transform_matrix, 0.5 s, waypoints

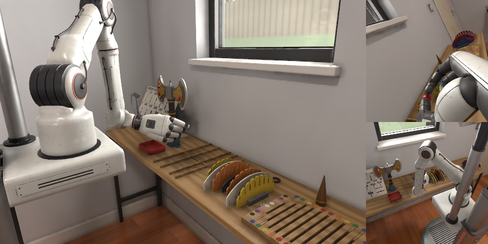R 549 134 199, 93 0 -38, 5 -99 13, 3, tips 25 48 155, 25 82 158, 9 64 89, -14 61 79, -31 59 72. Base. Camera -50 -785 555, 51 81 -29, 84 -55 -4
matrix: 0.373 0.055 0.926 0.549 0.140 -0.990 0.003 0.134 0.917 0.128 -0.377 0.199; gripper: 0.003; thumb: 0.025 0.048 0.155; index: 0.025 0.082 0.158; middle: 0.009 0.064 0.089; ring: -0.014 0.061 0.079; little: -0.031 0.059 0.072
base: 0.000 0.000 0.000

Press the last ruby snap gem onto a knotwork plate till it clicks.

matrix: -0.110 0.082 0.991 0.590 0.187 -0.977 0.102 0.273 0.976 0.196 0.092 0.281; gripper: 0.000; thumb: 0.026 0.061 0.149; index: 0.028 0.069 0.152; ring: -0.015 0.061 0.079; little: -0.030 0.059 0.072
